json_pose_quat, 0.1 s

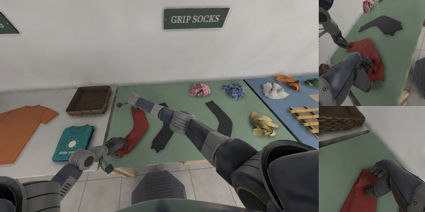R 632 117 822, 0 0 -100, 98 19 0, 52, tips 15 13 124, 21 81 126, 4 80 125, -13 81 122, -28 83 109. L 316 200 822, 1 0 -100, -78 63 -1, 52, tips 15 -13 124, 21 -80 126, 4 -80 125, -12 -81 121, -27 -83 109. Base. Camera 108 -7 1492, 61 -7 -79, -12 -99 0
{"right": {"position": [0.632, 0.117, 0.822], "rotation": [0.001, -0.635, -0.772, 0.000], "gripper": 0.052, "thumb": [0.015, 0.013, 0.124], "index": [0.021, 0.081, 0.126], "middle": [0.004, 0.080, 0.125], "ring": [-0.013, 0.081, 0.122], "little": [-0.028, 0.083, 0.109]}, "left": {"position": [0.316, 0.200, 0.822], "rotation": [0.001, -0.433, 0.902, -0.003], "gripper": 0.052, "thumb": [0.015, -0.013, 0.124], "index": [0.021, -0.080, 0.126], "middle": [0.004, -0.080, 0.125], "ring": [-0.012, -0.081, 0.121], "little": [-0.027, -0.083, 0.109]}, "base": [0.000, 0.000, 0.000]}

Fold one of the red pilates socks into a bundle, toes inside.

{"right": {"position": [0.635, 0.118, 0.822], "rotation": [0.001, -0.635, -0.772, -0.001], "thumb": [0.015, 0.012, 0.125], "middle": [0.004, 0.080, 0.126]}, "left": {"position": [0.314, 0.201, 0.821], "rotation": [0.002, -0.433, 0.902, -0.002], "middle": [0.004, -0.080, 0.126]}}
